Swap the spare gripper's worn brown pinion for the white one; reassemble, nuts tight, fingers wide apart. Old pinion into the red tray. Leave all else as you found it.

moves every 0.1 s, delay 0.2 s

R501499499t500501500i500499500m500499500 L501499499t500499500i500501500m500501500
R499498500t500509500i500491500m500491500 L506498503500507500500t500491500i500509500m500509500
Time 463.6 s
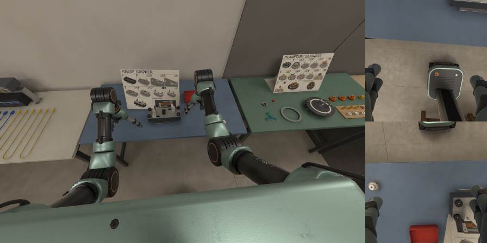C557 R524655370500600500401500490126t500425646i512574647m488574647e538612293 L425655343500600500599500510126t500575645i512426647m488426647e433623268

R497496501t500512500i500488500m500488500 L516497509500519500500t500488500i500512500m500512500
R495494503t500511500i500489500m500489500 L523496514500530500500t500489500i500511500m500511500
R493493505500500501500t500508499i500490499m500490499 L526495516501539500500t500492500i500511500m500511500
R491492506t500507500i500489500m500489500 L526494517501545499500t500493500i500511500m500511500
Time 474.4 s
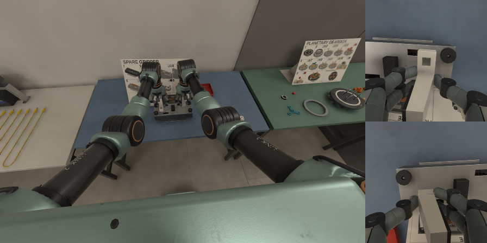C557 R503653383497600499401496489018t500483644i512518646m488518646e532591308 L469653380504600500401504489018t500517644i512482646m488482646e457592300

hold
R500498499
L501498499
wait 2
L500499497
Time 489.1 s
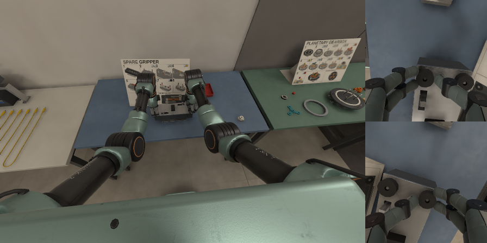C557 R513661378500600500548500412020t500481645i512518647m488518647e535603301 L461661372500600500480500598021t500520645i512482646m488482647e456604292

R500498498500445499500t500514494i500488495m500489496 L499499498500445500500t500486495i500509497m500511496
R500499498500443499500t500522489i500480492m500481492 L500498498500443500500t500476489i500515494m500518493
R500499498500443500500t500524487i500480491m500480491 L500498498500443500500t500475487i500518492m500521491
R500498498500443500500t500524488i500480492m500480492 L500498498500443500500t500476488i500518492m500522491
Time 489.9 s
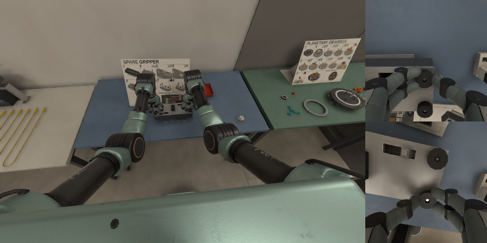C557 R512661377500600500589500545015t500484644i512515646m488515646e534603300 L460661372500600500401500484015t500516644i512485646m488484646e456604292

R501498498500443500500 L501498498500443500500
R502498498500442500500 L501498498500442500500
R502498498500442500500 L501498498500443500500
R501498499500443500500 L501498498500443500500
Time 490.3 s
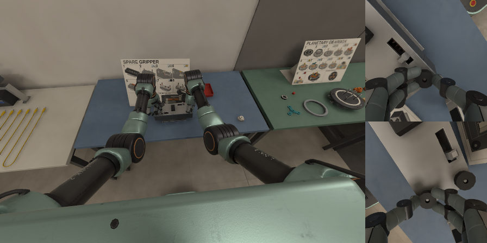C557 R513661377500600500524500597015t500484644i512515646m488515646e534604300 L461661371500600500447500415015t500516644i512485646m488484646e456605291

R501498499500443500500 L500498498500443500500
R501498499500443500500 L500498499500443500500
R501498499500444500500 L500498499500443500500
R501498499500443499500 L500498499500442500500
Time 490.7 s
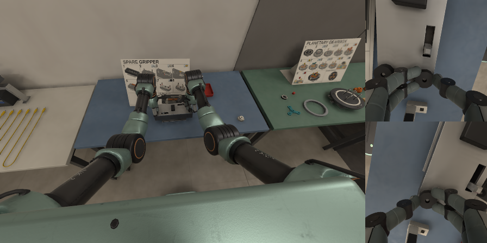C557 R513661377500600501443499582014t500484644i512515646m488515646e534604299 L461661371500600500529500404015t500516644i512485646m488484646e456605291

R501498500500443499500 L500498499500443500500
R501498500500443500500 L500498499500443500500
R500498499500442500500 L500498499500443500500
R500498499500442499500 L500498499500443500500
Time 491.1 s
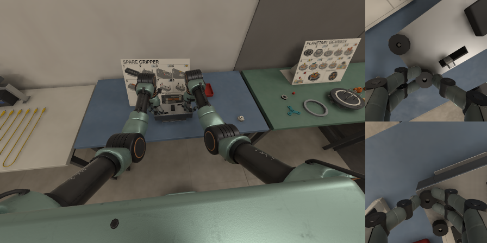C557 R513661377500600500401500511015t500484644i512515646m488515646e535604300 L461661372500600500591500459014t500516644i512485646m488484646e456604291

R500498499500444499500 L500498499500444500500
R500498499500443500500 L500498498500442500500
R500498499500442500500 L499498498500442500500
R500498499501443500500 L499498498500443500500
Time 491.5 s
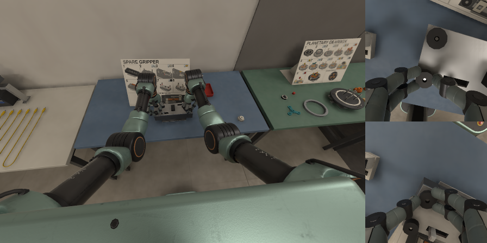C557 R513661378500600500426500432015t500484644i512515646m488515646e535603300 L461661372500600500591500542014t500516644i512485646m488484646e456604292

R499498499501444500500 L500498498500444500500
R500498499501459500500 L500498498501459500500
R500498499500483500500 L500498498501483500500
L501498498500496500500
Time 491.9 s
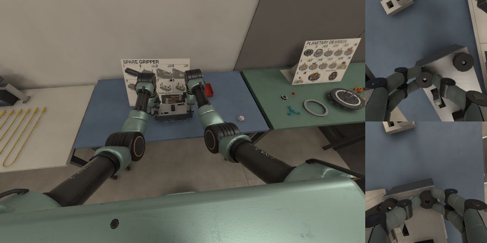C557 R513661378500600500500500400015t500484644i512515646m488515646e535603300 L461661372500600500531500595014t500516645i512485646m488484646e456603292

hold
R500498498501500500500
hold
hold
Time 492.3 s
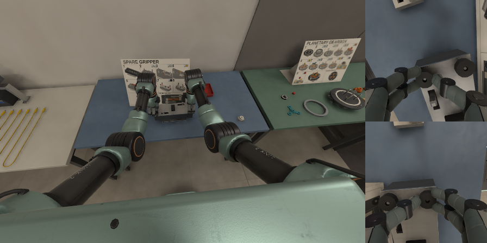C557 R513661378500600500507500400015t500484644i512515646m488515646e535603301 L461661372500600500523500597014t500516645i512485646m488484646e456603292

R501497499500503500500t500521490i500482493m500482492 L501496498500504500500t500478490i500516493m500518493
R501495499500510500500t500510496i500492497m500492497 L501495498500510500500t500490496i500508497m500508497
R501493498501528500500t500499500i500501500m500501500 L501492498500528500500t500501500i500499500m500499500
R501490498501547500500t500498500i500502500m500501500 L501490498501547500500t500502500i500498500m500498500
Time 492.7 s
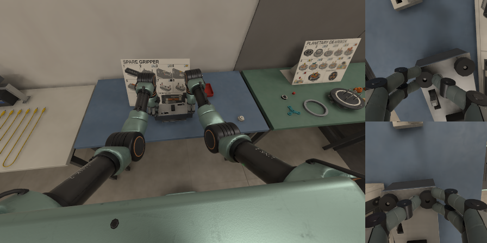C557 R513661378500600500504500400015t500484644i512515646m488516646e535603300 L461661372500600500527500596015t500517645i512485646m488484646e456603292

R501490498500555500500t500497500i500502500m500502500 L501490498501555500500t500502500i500497500m500497500
R501494498500557500500t500497500i500502500m500502500 L501495497500557500500t500502500
R501500498500557500500i500503500m500504500 L500499498500558500500t500502500i500497500m500497500
R501501498500557500500t500498501i500503500 L500500499500557500500t500502500
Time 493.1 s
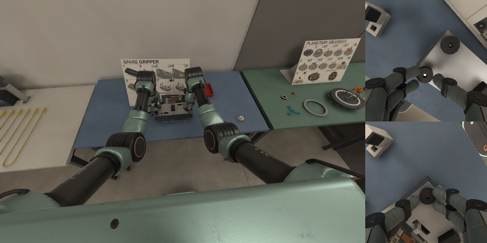C557 R513658378500600500439500421020t500481645i512518647m488518647e534603301 L461658372500600500582500557020t500519645i512482646m488482646e456604292

R500500498500557500500 L499500498500557500500t500502500i500498500m500498500
R500499497500557501500t500498501 L500499497500557500500
R500498497500558501500t500499500 L499499497500558500500i500498501
R501499497500558500500 L500499497500558500500
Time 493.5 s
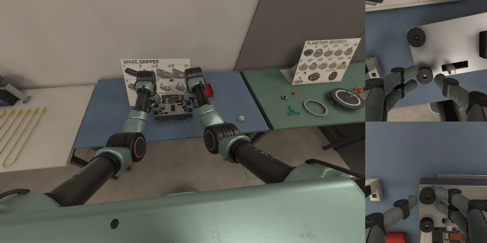C557 R513658378500600500400500493025t500478646i512521647m488521647e534604300 L461659372500600500597500476025t500521645i512480646m488479647e457604292

R500499498500558500500 L499499498500558500500t500501500
R499499498500558500500 L499499498500558500500
R499498498500557500500 L499499499500557500500
R499498498500556500500 L499499499500556500500
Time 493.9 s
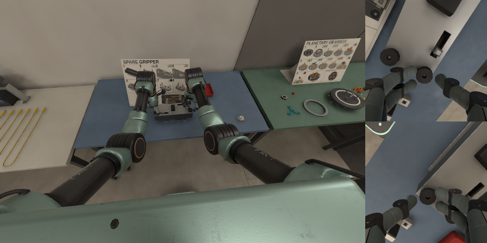C557 R513658377500600500430500571026t500478645i512521647m488521647e534604300 L461659372500600500545500411026t500522645i512478647m488479647e456604292

R499499499500557500500 L499498499501557500500
R500499499500558500500 L499498498500558500500
R500499499501558500500 L499499499500558500500
R500499499501557500500 L500499500500557500500
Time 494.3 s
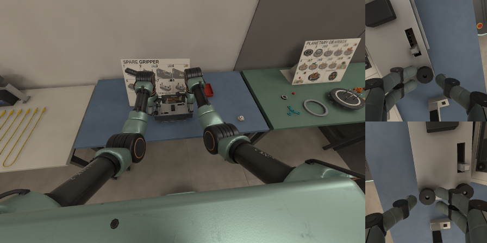C557 R513658377500600500508500600026t500478645i512521647m488521647e534604300 L461658372500600500462500408027t500523645i512478647m488479647e456604291

R499499499500557501500 L500499500500557500500
R499498499500558501500 L500499499500558500500
R500499500500558500500 L500499499501558500500
R500500500500557500500 L500500499501557500500
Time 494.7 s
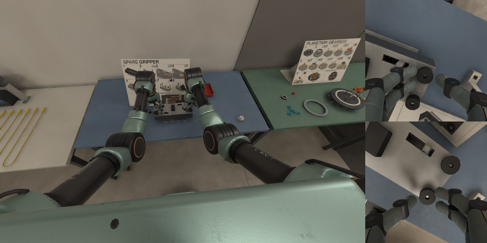C557 R513658377500600500580500560026t500478645i512521647m488521647e534604300 L460659372500600500405500468027t500523645i512478647m488479647e456604292

R500501499500557500500 L500501500500557500500
R500503499500557500500 L500503500500557501500
R501505500500558500500 L501504500500558500500
R501504500500558500500 L502504499500558500500
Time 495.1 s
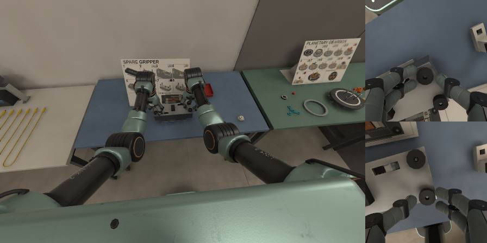C557 R512659378500600500598500479026t500478645i512521647m488521647e534603301 L460659372500600500413500550027t500523645i512478647m488479647e456604292

R501501499500555500500 L501501499501555500500
R501500499501541500500 L501500498500541500500
R501499498501518500500 L500499498500518500500
R500499498500503500500
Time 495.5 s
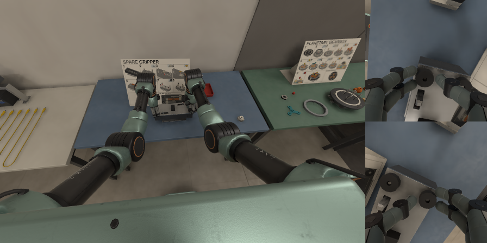C557 R513661378500600500551500414026t500478645i512521647m488521647e535603301 L461661372500600500478500598027t500523645i512478647m488479647e456604292

hold
hold
R500499499500499500500t500502500i500498500m500498500 Lt500499500i500502500m500502500
R500498499500498500500t500505500i500495500m500495500 L500498499500498500500t500496500i500505500m500505500
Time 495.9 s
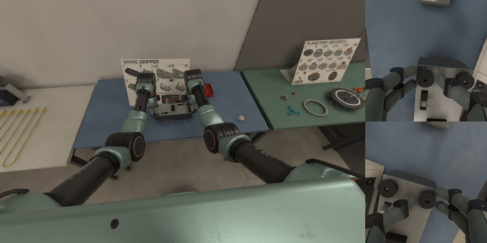C557 R513661378500600500544500410026t500478645i512521647m488521647e535603301 L461661372500600500485500599027t500523645i512478647m488479647e456604292

R500498499500496500500i500495500 L500498499500495500500i500506500
R500499498500490500500t500505500i500495500m500495500 L500499499500490500500t500496501i500506500m500505500
R500499498500472500500t500504499i500496499m500497499 L499499498500473500500t500496501m500500499
R500499498500453500500t500514494i500489496m500490496 L499499498500454500500t500496499i500504499m500504499
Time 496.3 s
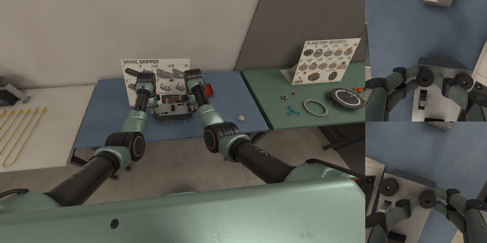C557 R513661378500600500549500413020t500481646i512518647m488518647e535603301 L461661372500600500480500598020t500520645i512482647m488482647e456603293

R500499498500444500500t500523488i500483492m500483492 L500499498500444500500t500486494i500511496m500512496
R500499498500444500500t500525487i500481492m500481492 L500499498500443500500t500478488i500518492m500519492
R500498497501442500500t500525487i500481492m500481492 L500499498500442500500t500476487i500520491m500520491
R500498497501442500500t500524488 L500498498500442500500t500475487i500521491m500521491
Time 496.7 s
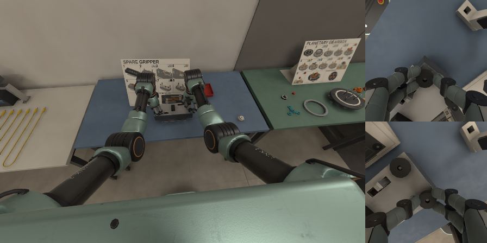C557 R513661378500600500593500462015t500484645i512516646m488516646e535603301 L460661372500600500424500564016t500517645i512485647m488484646e456604292

R501498498500444500500 L500498498500444500500
R501498498500443500500 L500498498500443501500
R501498498500442500500 L500498498500443501500
R501498498500443500500 L500498498500443500500
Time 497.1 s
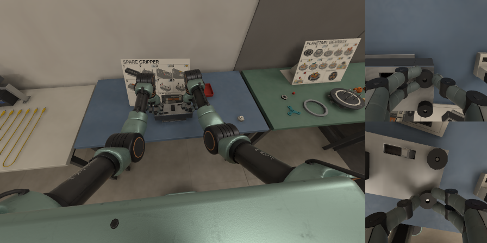C557 R512661377500600500589500545015t500484645i512515646m488516646e534604300 L460661372501600500401501484014t500516645i512485646m488484646e456604292

R502498498500443500500 L500498498501443500500
R502498498500442500500 L501498498500442500500
R502498499500443500500 L501498498500443500500
R502498499500443500500 L500498498500443500500
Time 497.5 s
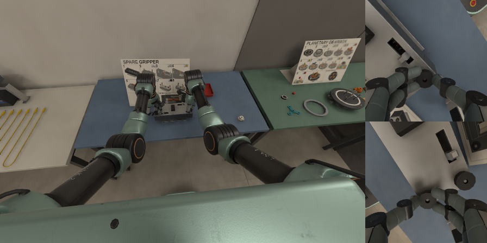C557 R513661377500600500524500597015t500484645i512515646m488516646e534604300 L461661371500600500447500415014t500516645i512485646m488484646e456605291

R502498499501442500500 L500498498500442500500
R501498499501443500500 L501498499500442500500
R501498500500444499500 L501498499500443500500
R501498500500443499500 L500498499500443500500
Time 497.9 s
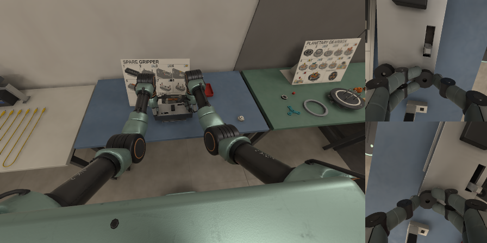C557 R513661377499600500442499582015t500484645i512515646m488516646e535604299 L461661371500600500529500404014t500516645i512485646m488484646e456605291

R501498500500442500500 L500498499500442500500
R501498500500443500500 L500498499500443500500
R500498500500442500500 L500498499500443500500
R500498500500442500500 L500498499500442500500
